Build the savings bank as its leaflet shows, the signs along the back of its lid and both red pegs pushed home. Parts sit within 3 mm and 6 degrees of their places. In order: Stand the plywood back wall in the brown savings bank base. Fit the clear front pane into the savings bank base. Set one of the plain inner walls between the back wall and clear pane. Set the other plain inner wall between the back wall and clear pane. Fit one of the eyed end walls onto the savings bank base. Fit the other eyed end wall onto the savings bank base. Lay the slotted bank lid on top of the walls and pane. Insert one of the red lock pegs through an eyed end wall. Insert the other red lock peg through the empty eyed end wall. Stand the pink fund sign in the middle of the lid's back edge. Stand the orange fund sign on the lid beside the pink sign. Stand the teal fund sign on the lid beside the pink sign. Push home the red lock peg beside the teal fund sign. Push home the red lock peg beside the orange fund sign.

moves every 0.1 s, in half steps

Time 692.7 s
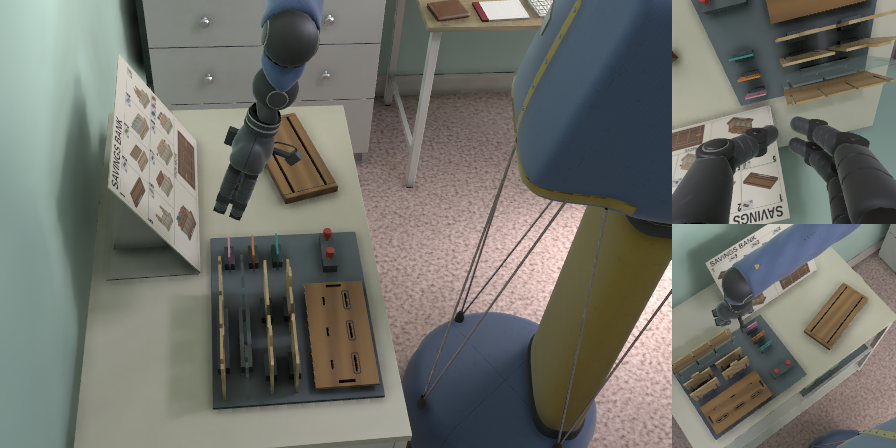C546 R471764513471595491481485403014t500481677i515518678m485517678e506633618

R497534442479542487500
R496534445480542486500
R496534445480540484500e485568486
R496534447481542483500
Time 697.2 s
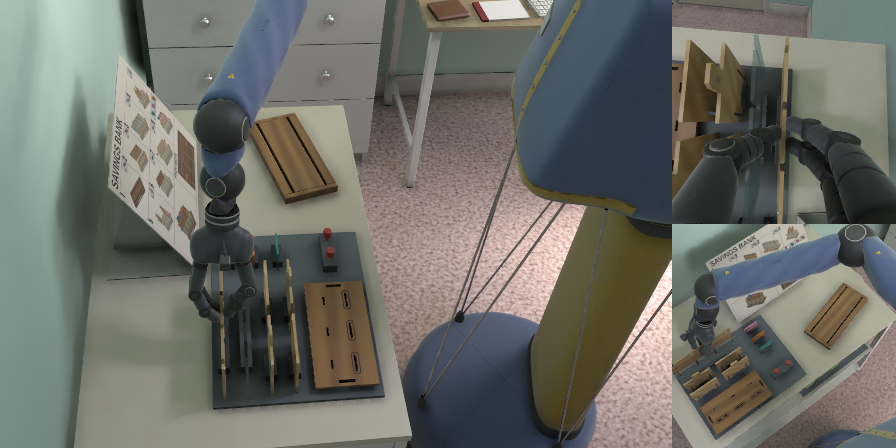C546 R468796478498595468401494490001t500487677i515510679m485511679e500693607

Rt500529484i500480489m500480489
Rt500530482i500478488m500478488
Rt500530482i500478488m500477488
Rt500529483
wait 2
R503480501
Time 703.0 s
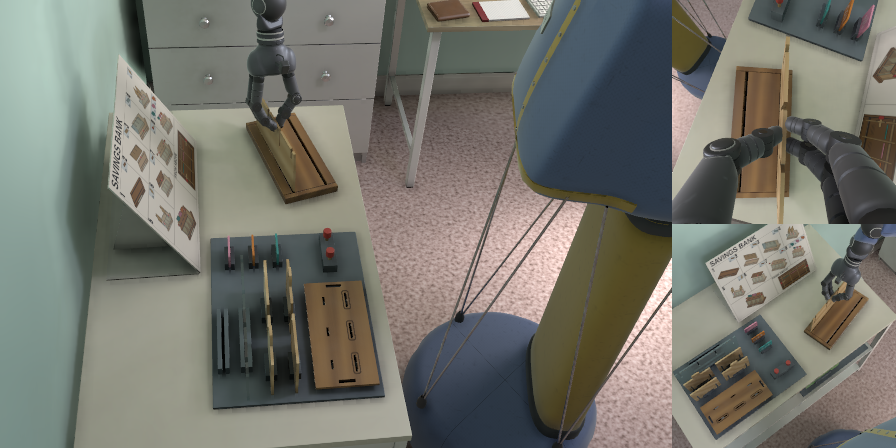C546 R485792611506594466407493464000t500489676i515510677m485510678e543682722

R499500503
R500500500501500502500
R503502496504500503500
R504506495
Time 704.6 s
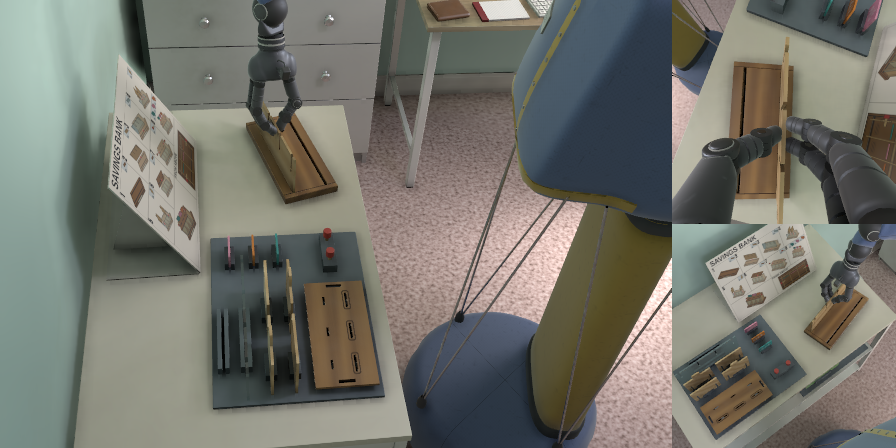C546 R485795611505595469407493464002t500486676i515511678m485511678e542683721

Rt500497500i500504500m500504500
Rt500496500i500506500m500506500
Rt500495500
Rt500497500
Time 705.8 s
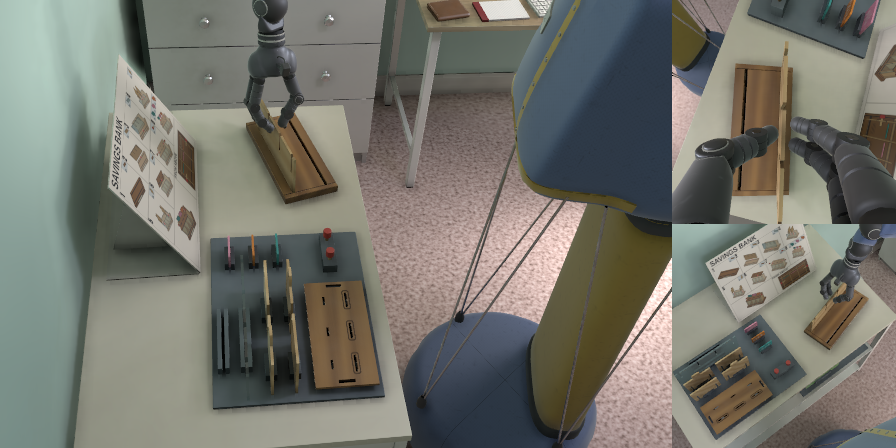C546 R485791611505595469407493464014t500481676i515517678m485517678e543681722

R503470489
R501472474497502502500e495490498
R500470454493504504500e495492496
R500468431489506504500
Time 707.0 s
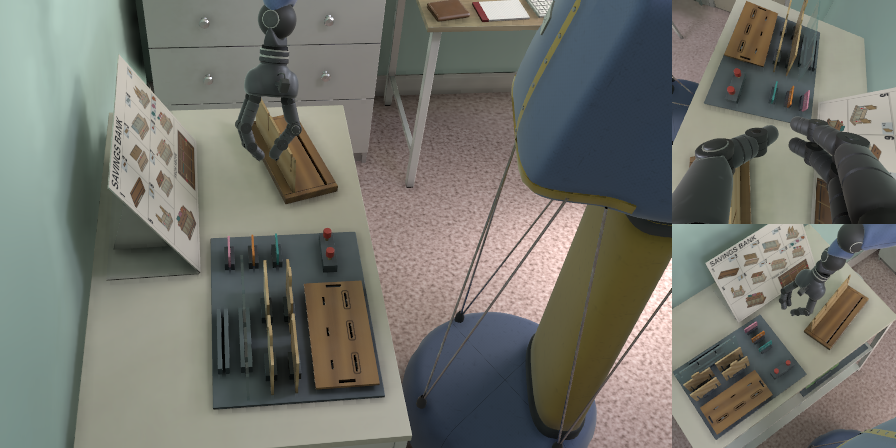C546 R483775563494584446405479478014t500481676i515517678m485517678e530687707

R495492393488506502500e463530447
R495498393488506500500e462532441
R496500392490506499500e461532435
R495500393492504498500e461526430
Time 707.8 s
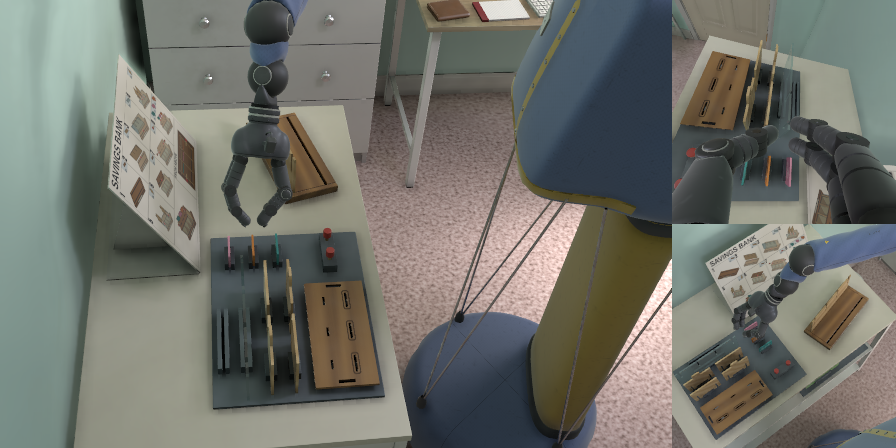C546 R480776516493578438403481488014t500481676i515517678m485517678e512698674

R496518395500506491500e468522403
R496524395501506490500e472526397
R497524396503506489500e475522395
R499524404504504491500e480516399
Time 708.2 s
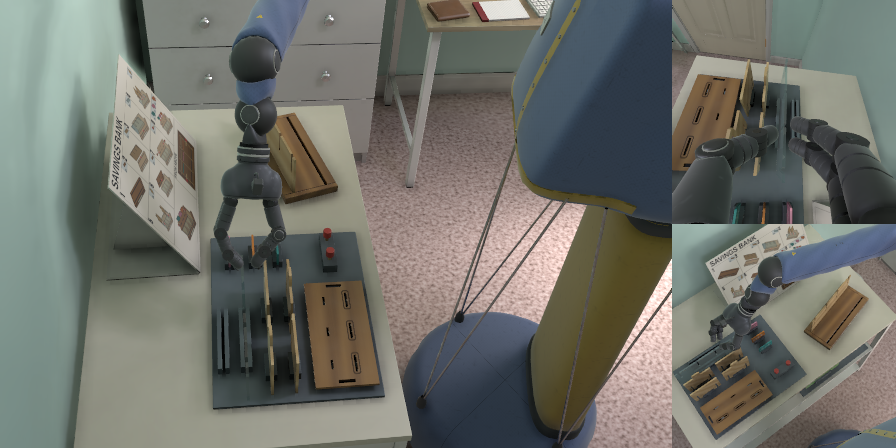C546 R478782494497579439401490491014t500481676i515517678m485517678e505702651

R499524416507502492500e484510403
R499518441e490506430
R501512465503502498500
R503506485
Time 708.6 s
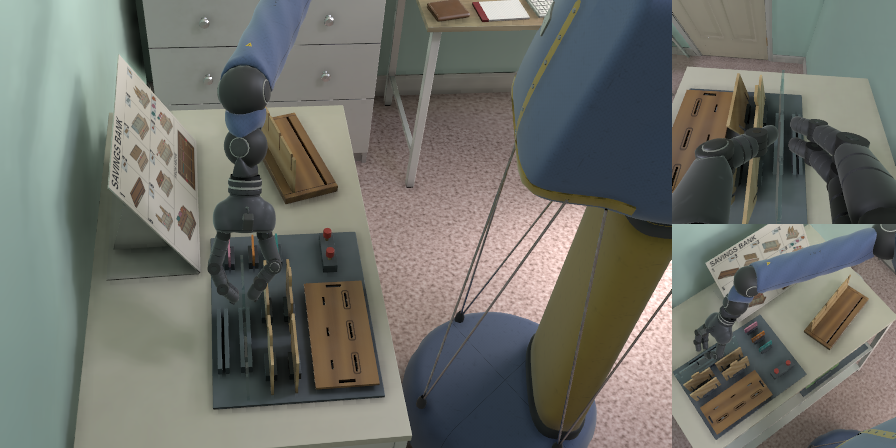C546 R478786480500581442400495492014t500481676i515517678m485517678e502703636

R502502492
hold
R503500496
R503498496
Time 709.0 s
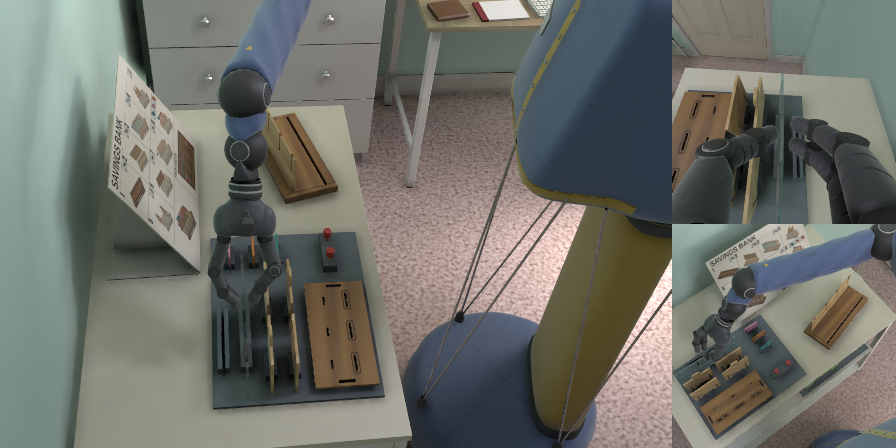C546 R478787479500581442400495492014t500481676i515517678m485517678e502704634

hold
hold
R502498499502500499500
hold
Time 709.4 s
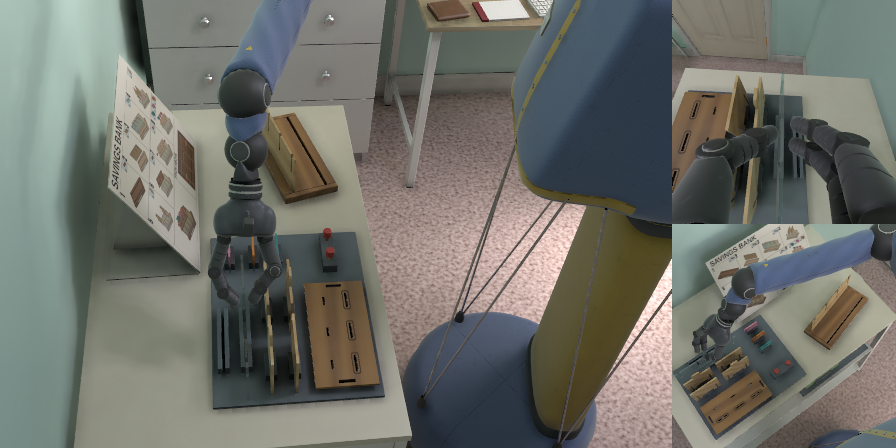C546 R478787479500581442400495492014t500481676i515517678m485517678e502703634

hold
hold
hold
R502510499
R502520499
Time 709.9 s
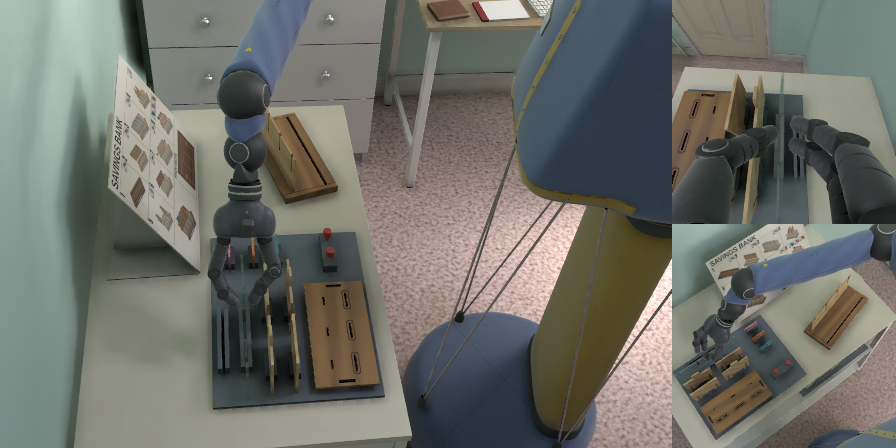C546 R478788480501582442400495492014t500481676i515517678m485517678e502704634

R502526499
R501526497
R501528497
R502526499e503512496
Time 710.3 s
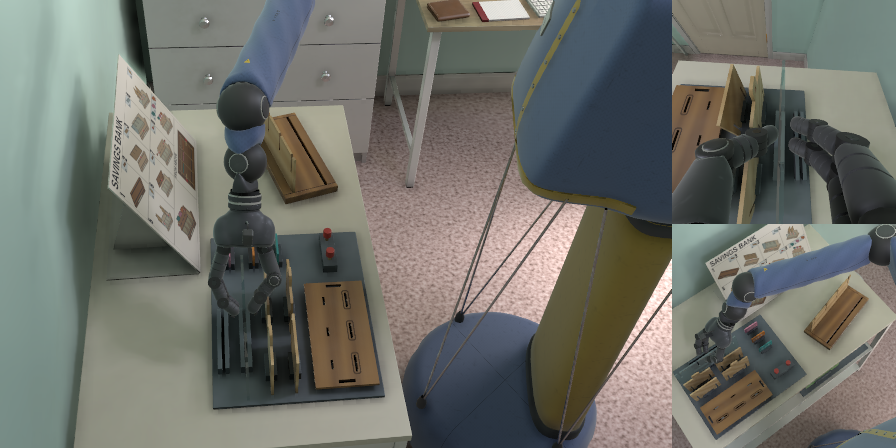C546 R478795480501582442400495492014t500481676i515517678m485517678e503708633

R502522499
R502514499
R503508498
hold
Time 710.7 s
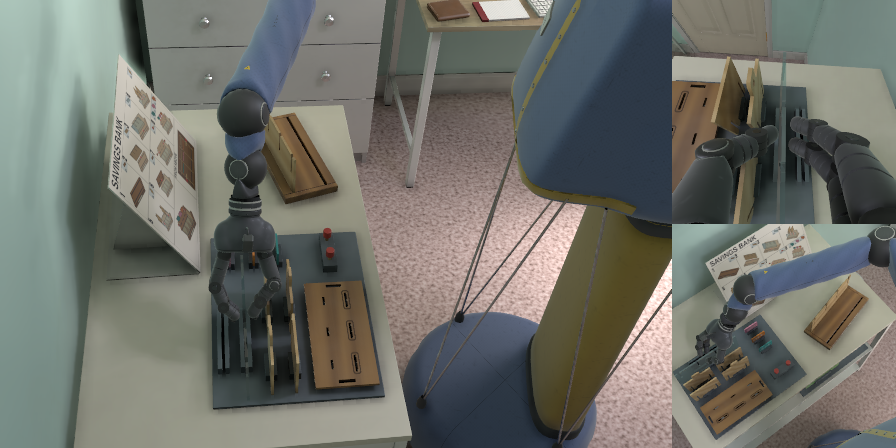C546 R478798480501582442400495492014t500481676i515517678m485517678e503709633

hold
Rt500504500i500495500m500495500
hold
Rt500504500m500495500
Rt500504500i500495500m500495500
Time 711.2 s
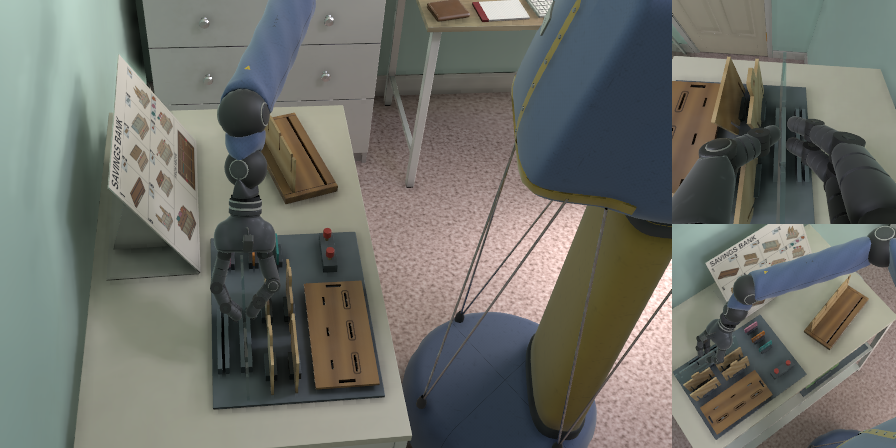C546 R478798480501582442400495492006t500485676i515513678m485513678e503709633

Rt500504500i500495500m500495500
Rt500504500i500495500m500495500
Rt500505498i500496498m500496498
Rt500516492i500488494m500488494
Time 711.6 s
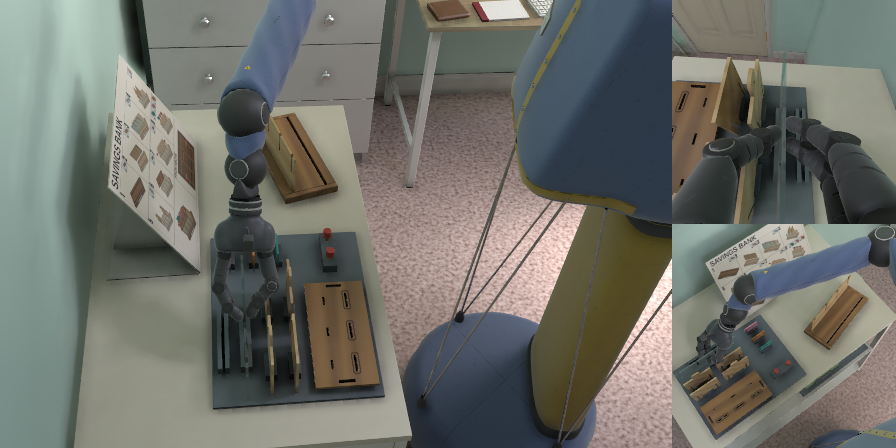C546 R478797480501582442400495492001t500487677i515510678m485510679e503709633

Rt500527485i500480489m500480489
Rt500529483i500477488m500477488
Rm500477488
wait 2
R502480499
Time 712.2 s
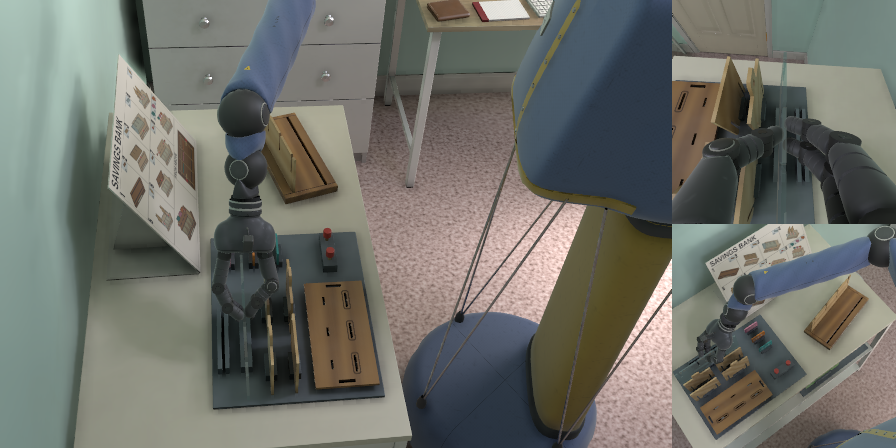C546 R478798480501582442400495492000t500488676i515509677m485509677e503709633

R502464499
R501462502
R501468506
R499462523498498501500e498478524
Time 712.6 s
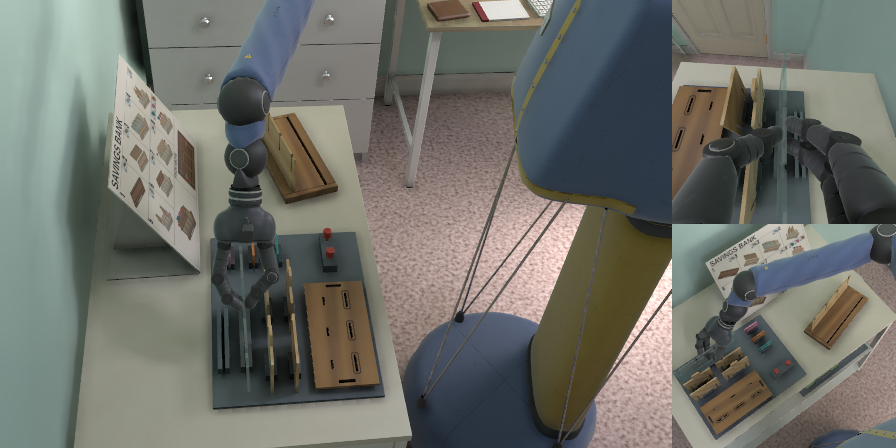C546 R478791480500582442400495492000t500489676i515509677m485509677e503706635

R498452542e501472550
R501442564497498502500e506474572
R507438578495496503500e513474592
R510436586495496503500e518472602
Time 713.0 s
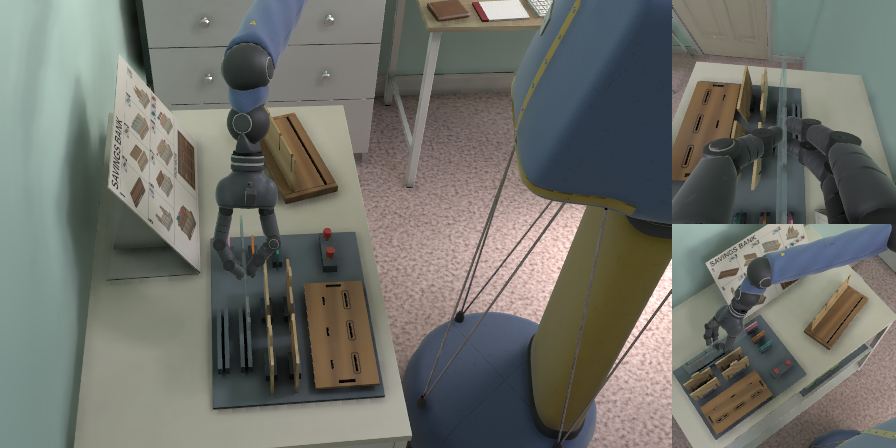C546 R478779494500580440401493491000t500489676i515509677m485509677e504700650

R513440589494496501500e523474602
R516446590496494500500
R519452590496494500500
R522456593496494500500e539482602
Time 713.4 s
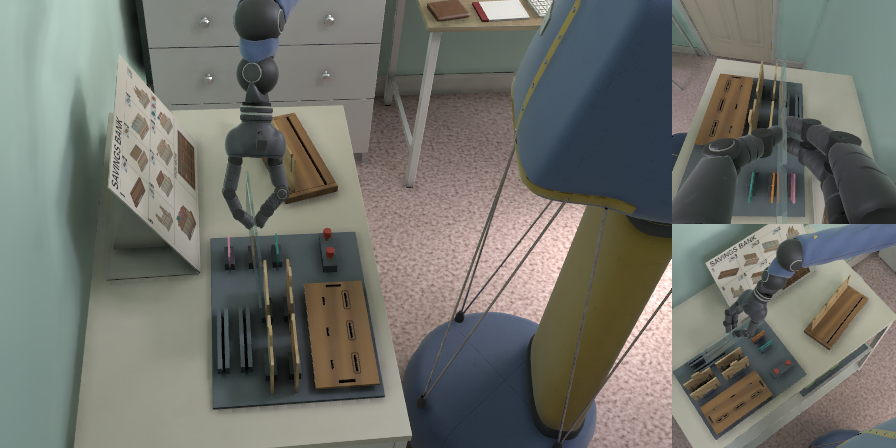C546 R481768513500577437401491488000t500489676i515509677m485509677e510695672

R526460595497494502500e544480602
R526464595e548486597
R527472597498496501500e554490596
R530476598497494499500e558488596
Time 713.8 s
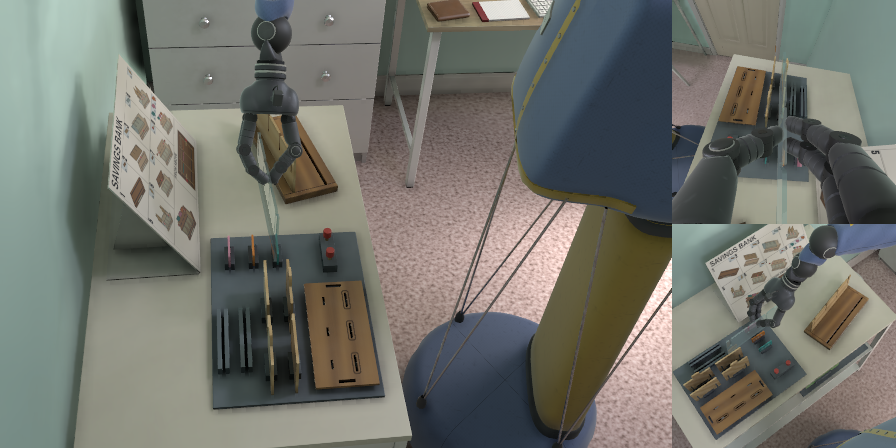C546 R486760535500576435402488486000t500489676i515509677m485509677e521691693

R531482600497494499500e561486592
R531488600500494500500
R531492600500492500500
R531500600501492497500
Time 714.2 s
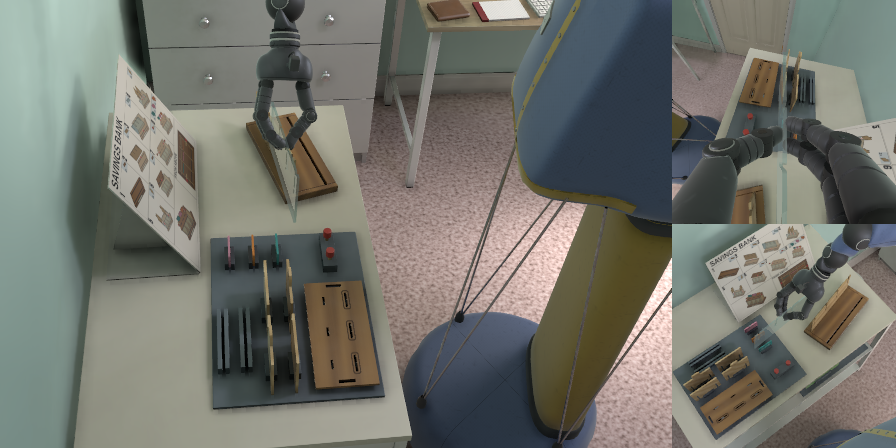C546 R493758557503575434403488482000t500489676i515509677m485509677e535688713

R529508601502494499500e573490576
R528516599502492499500e571488570
R527520597503492498500
R526528595505492497500
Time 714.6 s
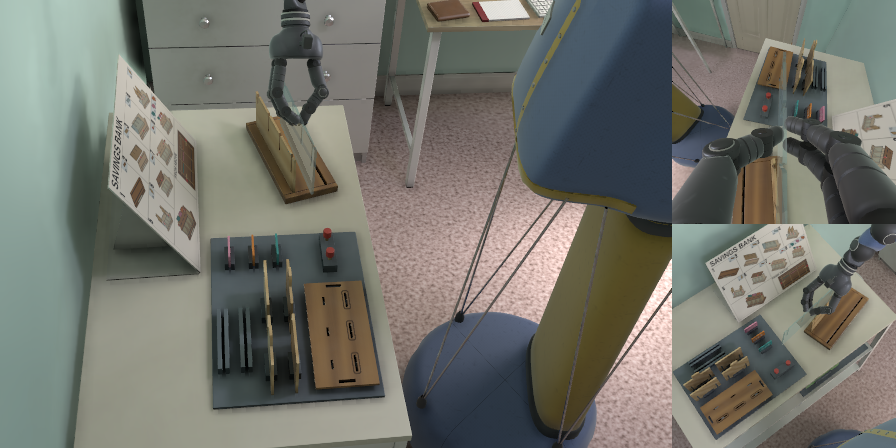C546 R499761579506576435403488477000t500489676i515509677m485509677e550687728

R522536593505492497500
R517544591505492497500e558502541
R515548588505492497500e545500532
R510556584505490497500e536506523
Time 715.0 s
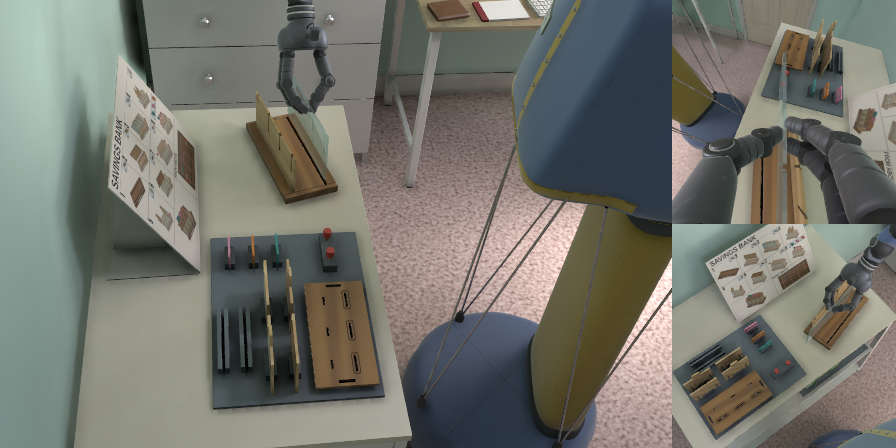C546 R503771600511578438405491471000t500489675i515509677m485509677e562687737

R506564579505490497500e525508516
R501570571507492496500e517514509
R497566559e507510505
R498554540505498497500e503512501
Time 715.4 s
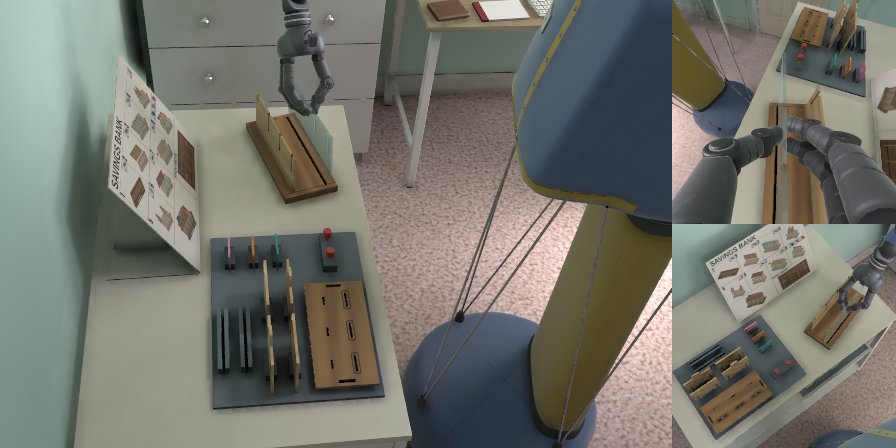C546 R504786616517579441406494465000t500489675i515509677m485509677e567690739

R497534523e499512498
R498520508503498501500e502508499
R501508502
R502500499
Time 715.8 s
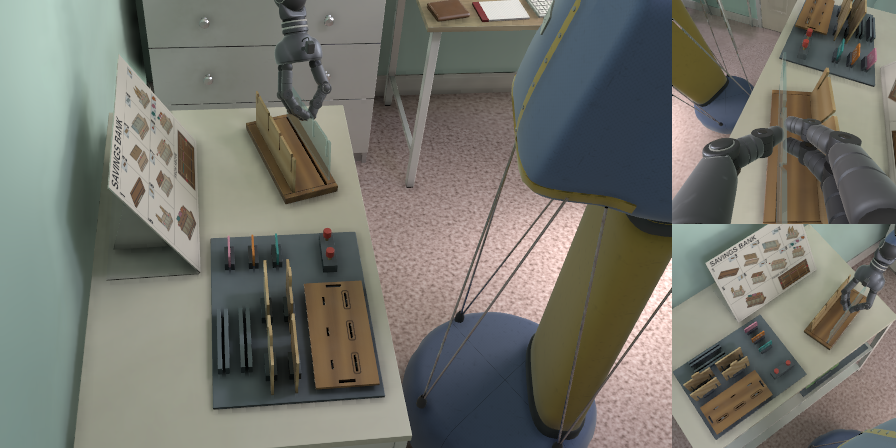C546 R503792619518580442407495464000t500489675i515509677m485509677e567692739

R502498499
hold
hold
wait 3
R501502497499502503500
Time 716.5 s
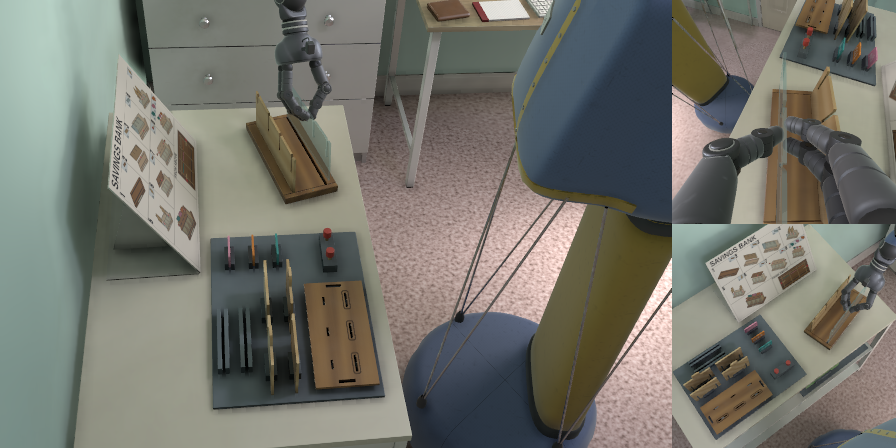C546 R503792620518580442407495464000t500489675i515509677m485509677e566692739

R501508497498504505500
R502510499
R503506501
R501502502
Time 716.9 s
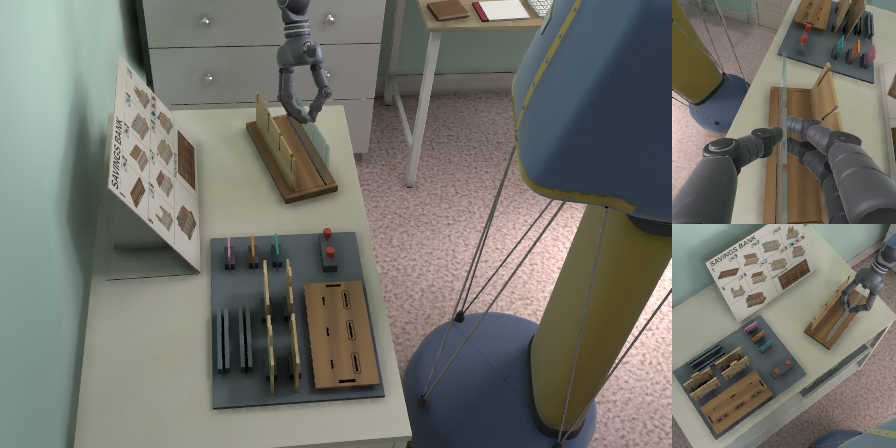C546 R503795620515580442406493466000t500489675i515509677m485509677e568693740

R499500503
R500500500503502501500
R503502496
R504506495503500501500
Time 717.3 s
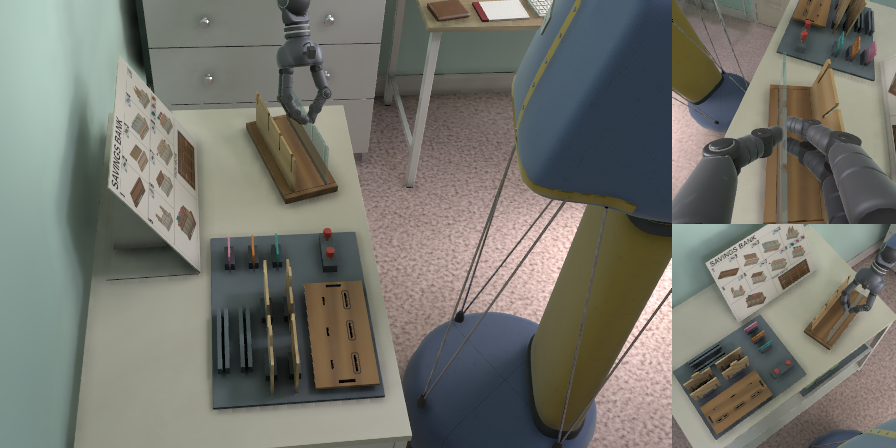C546 R503796620514581443406493466000t500489675i515509677m485509677e568693740

R503508494504500503500
R503504494
R503500496
hold
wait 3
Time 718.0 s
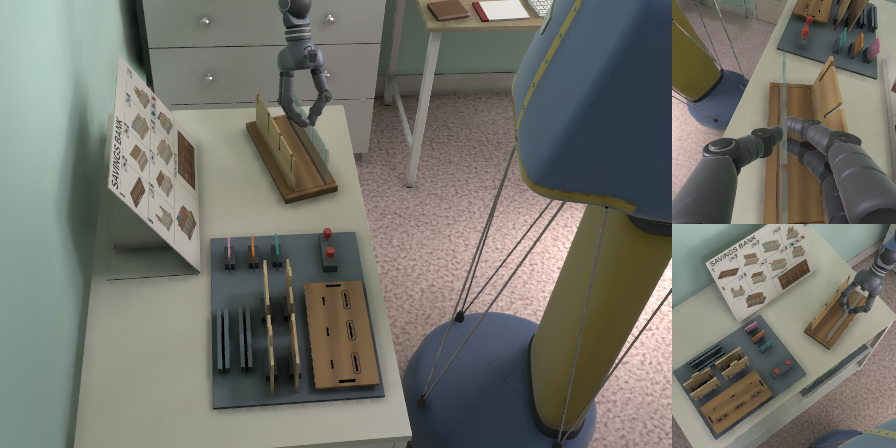C546 R503797619514581444406492466000t500488676i515510677m485510678e568694739

hold
R503498496t500515493i500488495m500488495
Rt500501500i500499500m500499500
Rt500498500i500501500m500501500
Rt500497500i500503500m500503500
Rt500497499i500503499m500503499
Rt500497500i500504500m500504500
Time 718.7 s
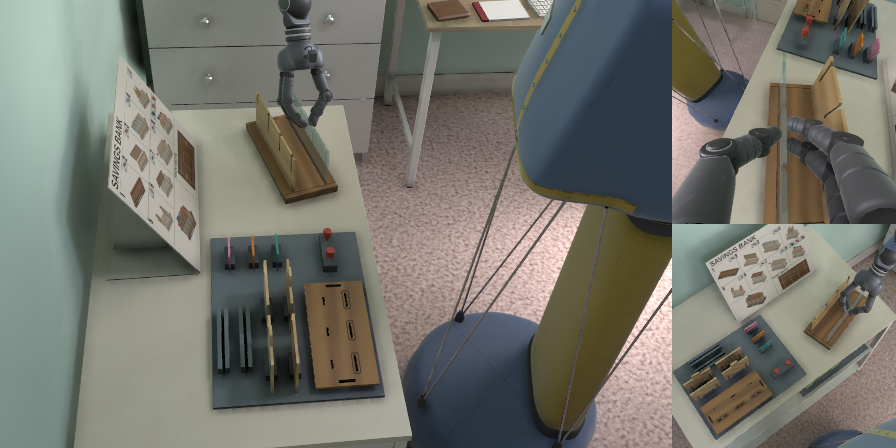C546 R503797619514581444406492466005t500485676i515512678m485512678e568694739

Ri500503500m500503500
R502498499i500504500m500504500
Rt500498500i500503500m500503500
hold
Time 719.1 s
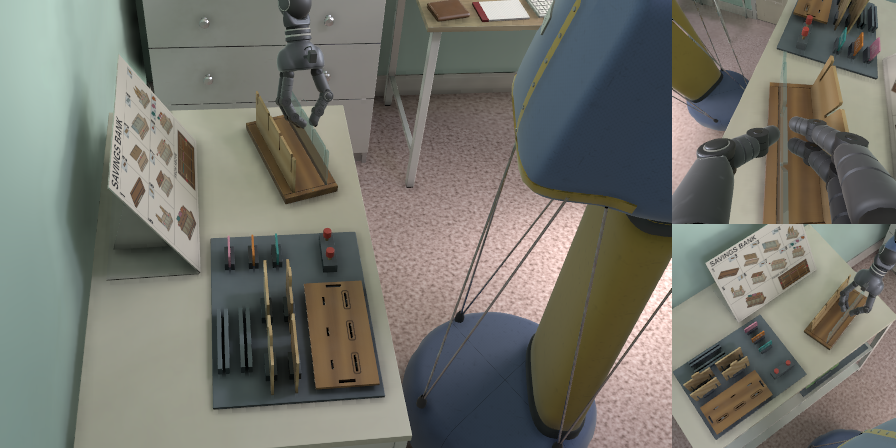C546 R503797619514581444406492466011t500483676i515516677m485516678e568694739

Rt500498501
hold
hold
hold
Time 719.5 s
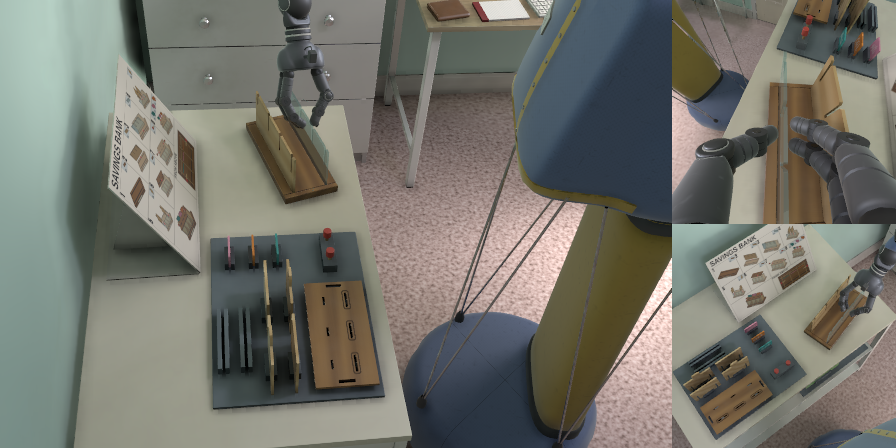C546 R503797619514581444406492466014t500481677i515517678m485517678e568694739

hold
hold
hold
R503478496
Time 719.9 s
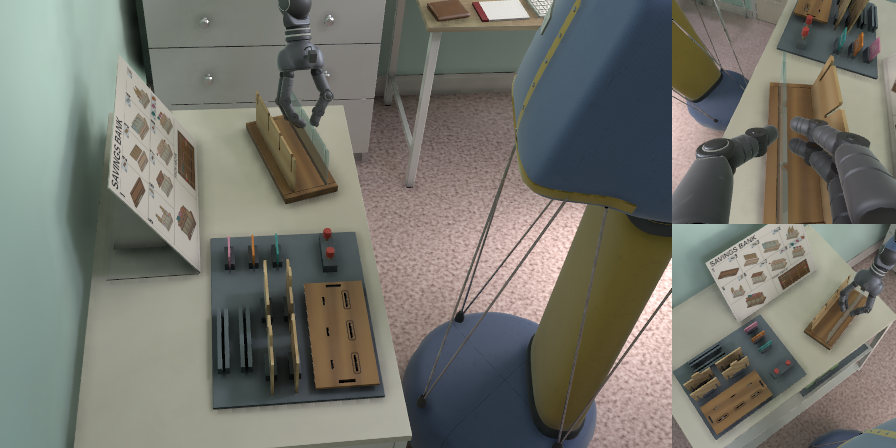C546 R503797619514581444406492466014t500481677i515517678m485517678e568694739

R503460496t500499500i500502501m500502501
R502454499
R503458496500498500500m500502500e502478503
R504466486500494504500i500501500
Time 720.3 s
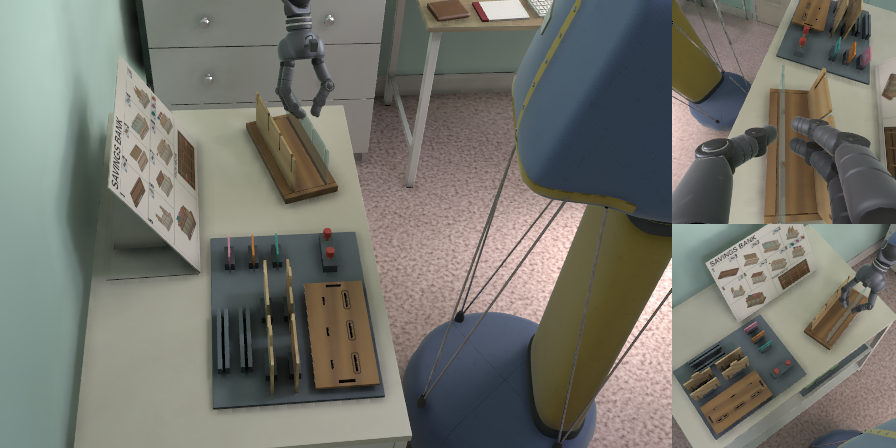C546 R503789619513581444406492466016t500480677i515519678m485519678e569690740

R506476474499490510500
R508480461496482518500
R509478451494474526500
R510476440495468535500
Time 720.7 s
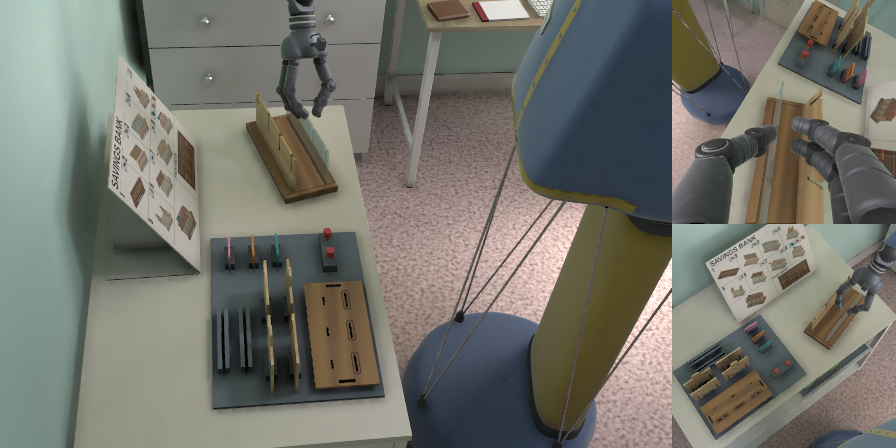C546 R504784612510582443413479455017t500480677i515519678m485519678e567689739

R513476429493464541500
R514476419494462542500e479496487
R513478413494462542500
R512478408497462543500
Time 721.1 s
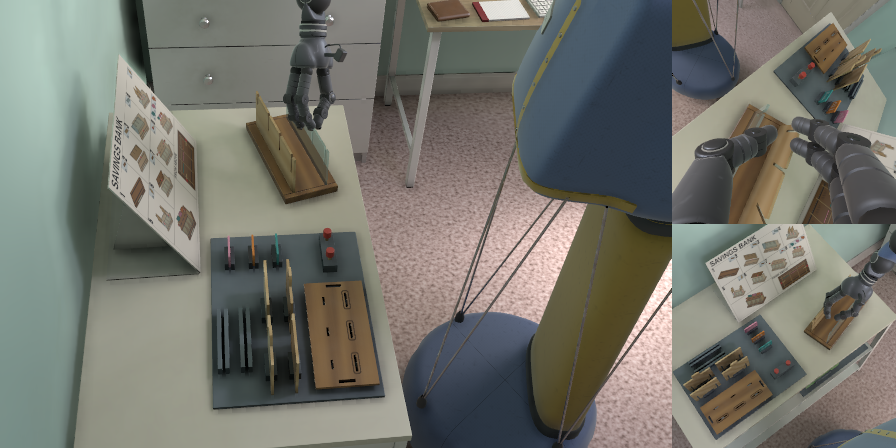C546 R506780595501581442440454435017t500480677i515519678m485519678e561689736

R515482404498462542500
R514484398498464542500e450512459
R513486396500464541500e441506453
R510488396502464540500e435508442
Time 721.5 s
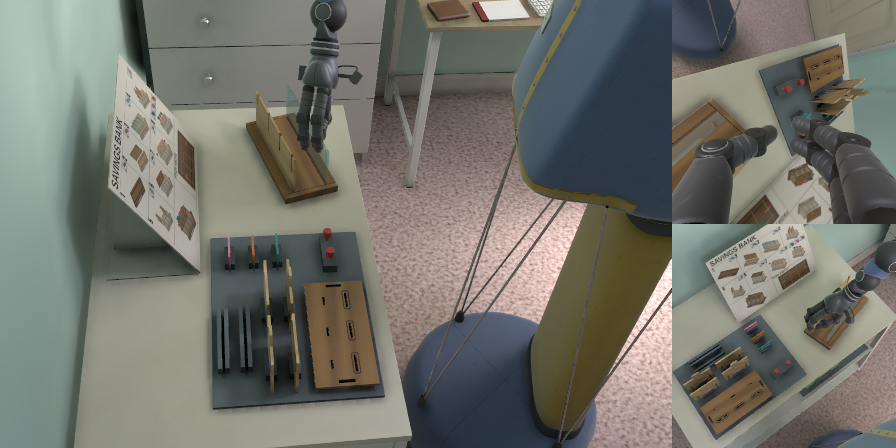C546 R508776574492580441477441423017t500480677i515519678m485519678e548690726

R511492393504466539500e431514431
R508494392505466538500e428510426
R508498392507464537500e426508418
R506498393509466536500e427506410
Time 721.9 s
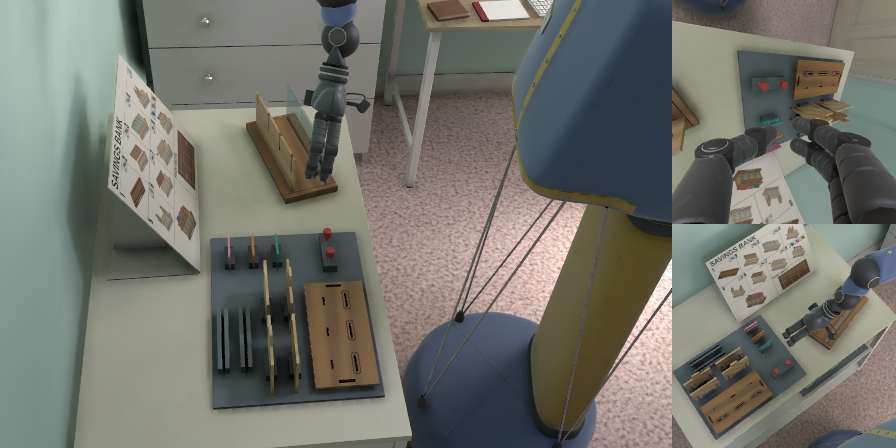C546 R509776551485580441516443419017t500480677i515519678m485519678e531692708

R505500391509466536500e429504402
R504502390510464534500e431498394
R503506391511464533500e435494385
R502508393514464533500
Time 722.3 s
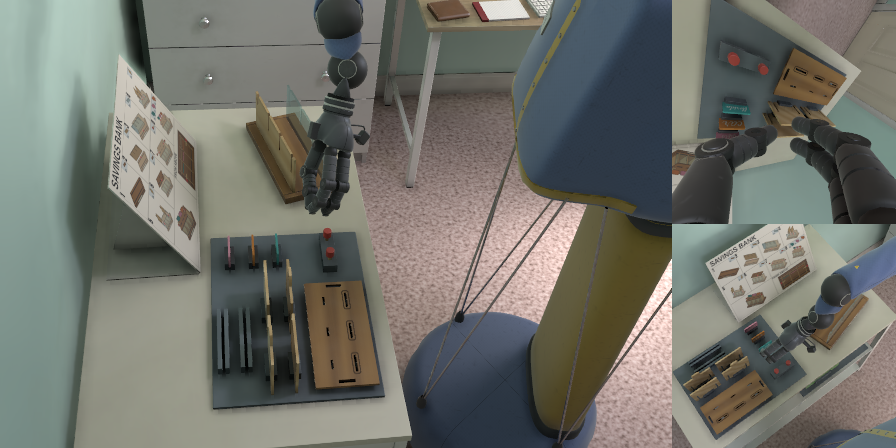C546 R509777527480580443550458424017t500480677i515519678m485519678e515691683

R499508393514464533500
R497510394516462532500e453486375
R497514396516462532500e460480376
R497516396518460531500
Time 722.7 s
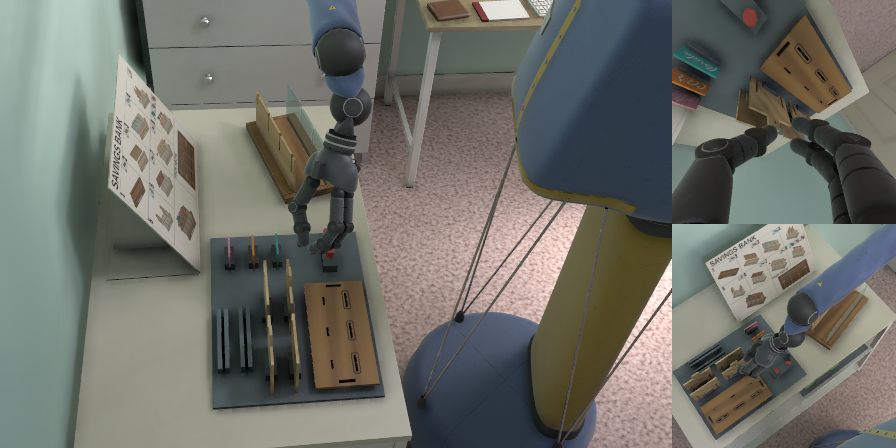C546 R508780504477581446577482439017t500480677i515519678m485519678e504687654

R496516399518460531500
R493516403519460530500e481480377
R493516405519458530500e486474382
R492518413518458529500e495470388
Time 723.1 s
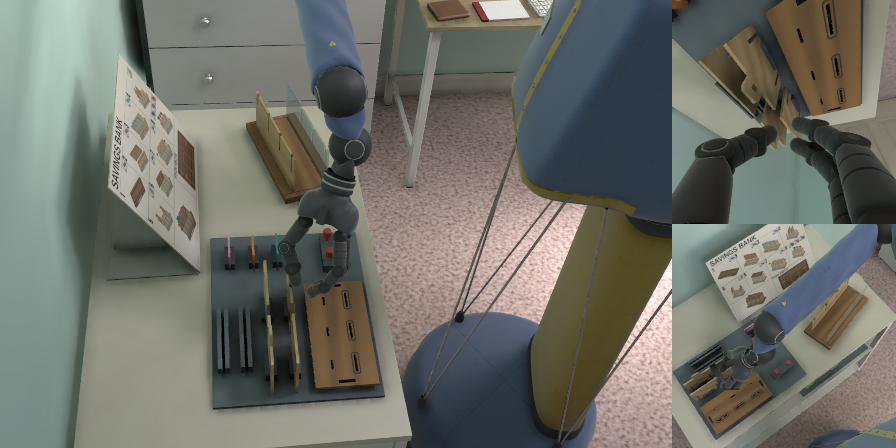C546 R506784483474583451594509466017t500480677i515519678m485519678e499682627

R493520419517460527500e499474397
R491516427515466523500
R493516439514474517500
R496514456508486509500
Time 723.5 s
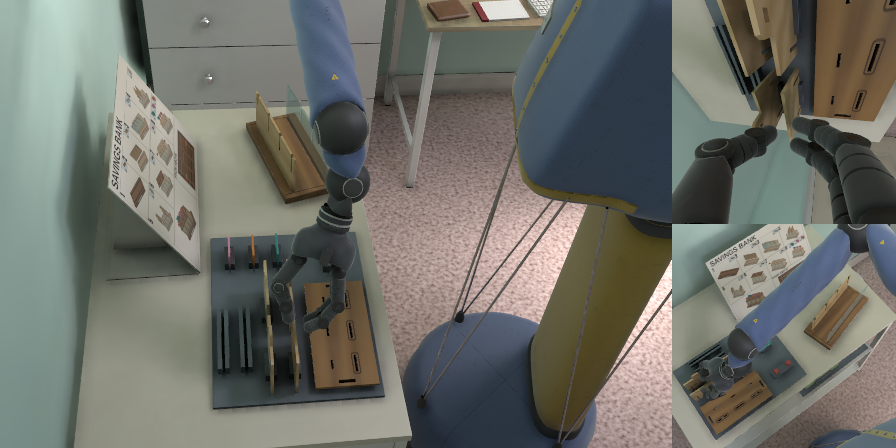C546 R504788467473585454596527493017t500480677i515519678m485519678e500678605

R498508471503494505500
R498506485501496502500
R500502491
hold
